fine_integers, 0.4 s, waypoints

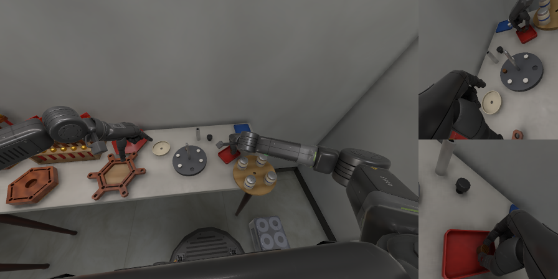R 498 -168 31, 0 0 -100, 100 0 0, 6, tips 15 31 124, 16 59 126, 6 45 63, -10 43 56, -22 42 51. L 422 225 203, 0 0 -100, -69 72 0, 72, tips 15 12 123, 15 -106 124, 6 -44 75, -10 -40 66, -22 -39 60. Base. Head -6 50. Camera 73 -7 654, 63 -6 -78, -10 -99 0
49771,-16848,3087,22185,22212,-13,578,1529,3143,12419,1558,5913,12587,641,4530,6290,-1002,4265,5577,-2199,4204,5102,42222,22479,20332,11695,-29157,9,7223,1533,1242,12294,1505,-10572,12366,648,-4391,7453,-1008,-4008,6609,-2156,-3874,5993,0,0,0,-1002,8764

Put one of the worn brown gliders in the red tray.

49775,-16859,2581,22174,22211,-3,836,1521,2903,12437,1562,6123,12598,637,4527,6272,-1013,4290,5555,-2146,4165,5100,42237,22475,20326,11694,-29154,19,7224,1513,1195,12334,1529,-10496,12386,649,-4392,7463,-1011,-4014,6614,-2132,-3868,5996,2,-3,-1,-993,8745
